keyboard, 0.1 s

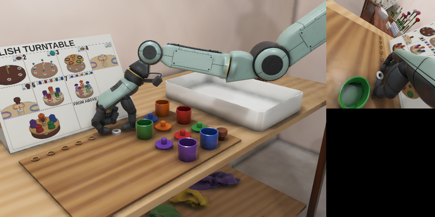R -147 433 862, 1 100 0, -95 1 -32, 21, tips 22 28 129, 23 84 130, 8 52 90, -13 48 80. Base. Camera 1245, 0 38 92, 100 1 0

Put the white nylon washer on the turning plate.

> d1 f2 x1
